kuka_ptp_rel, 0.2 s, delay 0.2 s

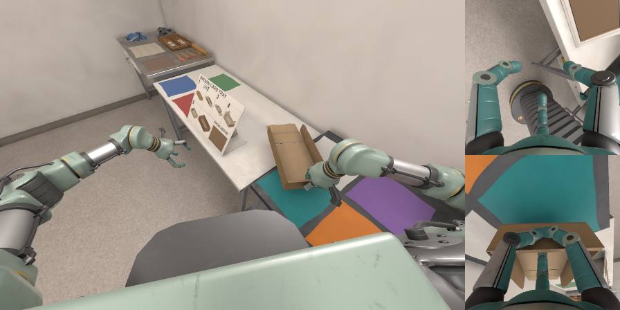R joints 18 76 -37 138 90 -100 32, 322 -361 948, 17 -1 -99, 58 81 9, 3, tips 0 -5 145, 6 2 146, -14 8 147. L joints 64 39 -81 81 -111 59 -43, 594 147 904, 23 -47 -85, 37 -76 53, 76, tips 0 46 147, 40 -23 147, -40 -23 147. Torso joints 471. Base. Head -10 52. Camera 99 -14 1500, 60 -11 -79, -17 -98 0

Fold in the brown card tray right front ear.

R: PTP_REL {A1 -2.06, A2 4.47, A3 -0.48, A4 -3.15, A5 0.18, A6 8.90, A7 -13.97}
R: GRIP(32.0)
L: GRIP(76.0)
